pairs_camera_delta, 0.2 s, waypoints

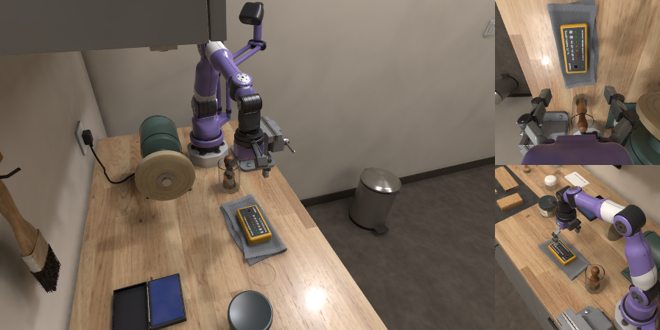R 2 38 741, -1 82 57, -94 18 -28, 82. Camera 618, 2 -80 -59

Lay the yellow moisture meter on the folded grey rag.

position x=-2 y=-7 z=-1 rotation rx=+0.9 ry=-0.2 rz=+0.2
